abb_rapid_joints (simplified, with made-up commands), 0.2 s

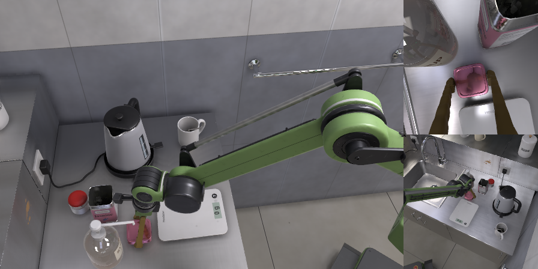R joints 60 65 131 4 78 -15, 530 -816 17, 14 -14 -98, -71 -71 0, 80. Torso joints 387. Camera 875 -327 1145, -53 -39 -76, -61 80 2
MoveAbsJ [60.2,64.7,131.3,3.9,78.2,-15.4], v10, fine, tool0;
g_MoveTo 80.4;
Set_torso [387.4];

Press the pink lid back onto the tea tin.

MoveAbsJ [60.2,64.0,130.9,3.9,78.2,-15.4], v30, fine, tool0;
g_MoveTo 71.4;
